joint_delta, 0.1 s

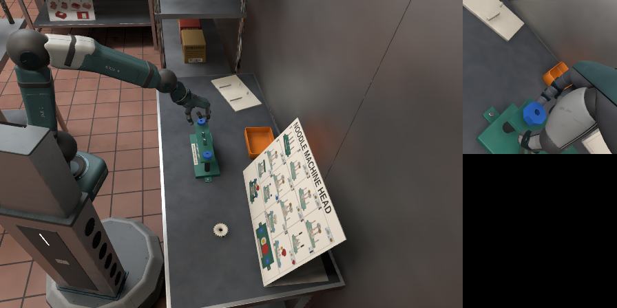R joints 60 1 119 22 0, 315 -411 109, 0 0 -100, 50 -87 0, 26, tips 15 19 124, 15 77 126, 6 44 74. Torso joints 505. Base. Camera -544 -612 883, 68 5 -73, 15 -99 7

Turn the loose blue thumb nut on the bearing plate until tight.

R514492509499497498t500500500i500496499m500500500 B500500500
